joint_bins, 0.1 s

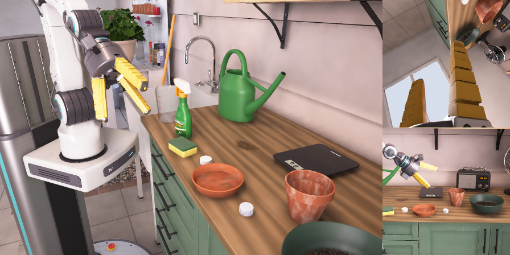R joints 27 -16 134 12 -158, 394 -173 286, 69 -36 -63, 64 71 29, 94. Torso joints 499. Camera 716 -632 478, -36 85 -40, 92 38 -1

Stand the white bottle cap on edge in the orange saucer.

118 132 131 125 169 226 128
